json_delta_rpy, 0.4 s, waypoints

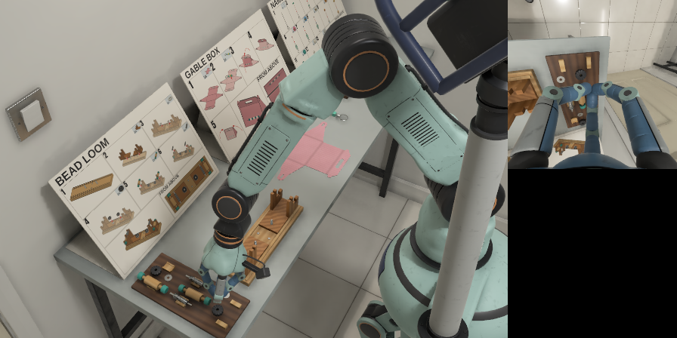R 335 334 101, 2 28 -96, 50 82 26, 1, tips 0 -10 144, 7 4 143, -7 4 143. Base. Camera -49 798 1070, 38 -60 -71, -85 -53 0

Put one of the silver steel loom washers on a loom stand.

{"arm": {"position": {"x": 21.0, "y": -46.5, "z": -29.7}, "rotation": {"roll": -15.9, "pitch": 1.5, "yaw": 0.9}, "grip": 0.09, "thumb": {"thumb_x": 0.0, "thumb_y": -4.1, "thumb_z": 2.1}, "index": {"index_x": 6.2, "index_y": 3.8, "index_z": 3.4}, "middle": {"middle_x": -5.1, "middle_y": 3.1, "middle_z": 3.4}}, "base": {"forward": 0.0, "left": -0.1, "turn_left": 0.0}}
